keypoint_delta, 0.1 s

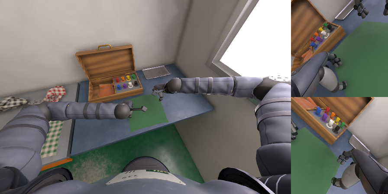R 85 528 422, 0 100 0, -43 0 90, 49, tips 15 15 125, 23 78 125, 6 79 125, -10 41 66, -21 40 59. L -101 577 327, 0 100 0, 10 0 -100, 49, tips 14 -15 124, 24 -78 125, 6 -78 125, -10 -40 66, -21 -39 60. Base. Head 0 52. Camera 592, 0 78 62, 100 0 0

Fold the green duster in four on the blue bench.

R482508479500500500500500500t500500500i500500501m500500500r500500500l500500500 L475501493500500494499501503t500500500i499500500m500499500r500500500l500500500
